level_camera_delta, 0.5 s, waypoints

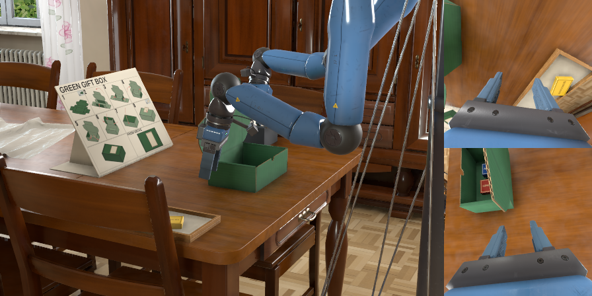R 90 513 2228, -22 84 -50, -92 0 40, 50. L -36 531 1743, -20 98 5, -24 1 -97, 64. Base. Camera 636, 0 26 97, 100 0 0

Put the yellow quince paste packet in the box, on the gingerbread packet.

R500500500 L423524363499479500500 B500500500
